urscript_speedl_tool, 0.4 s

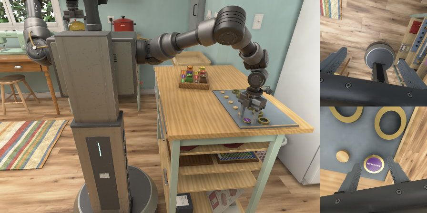R 424 519 813, 0 100 0, 54 0 -84, 57. L -548 208 1401, 0 100 0, 100 0 6, 110. Base. Camera 1390, 0 49 87, 100 -1 0

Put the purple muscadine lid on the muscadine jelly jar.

speedl(in_tool([-0.001, -0.002, -0.005, 0.00, 0.00, 0.00]), a=5) # right
rq_move(160) # right
speedl(in_tool([0.000, 0.000, 0.000, 0.00, 0.00, 0.00]), a=5) # left
rq_move(0) # left
set_base([0.000, 0.000, 0.000])
